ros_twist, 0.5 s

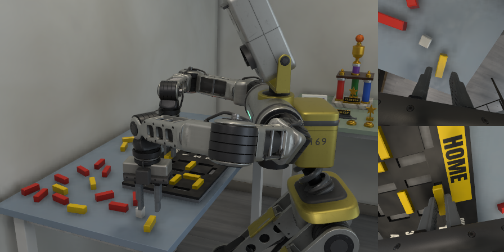R 353 -118 60, 0 0 -100, 92 -40 1, 15. L 387 244 62, 0 0 -100, -98 21 0, 33. Base. Camera 277 1219 592, 1 -95 -31, -100 -1 0

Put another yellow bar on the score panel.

right_twist: {linear: {x: -0.002, y: 0.000, z: -0.042}, angular: {x: 0.02, y: 0.01, z: -0.02}}
right_gripper: {position: 0.000}
left_twist: {linear: {x: 0.001, y: 0.001, z: -0.065}, angular: {x: -0.01, y: -0.02, z: 0.00}}
left_gripper: {position: 0.033}
cmd_vel: {linear: {x: 0.000, y: 0.000}, angular: {z: 0.000}}
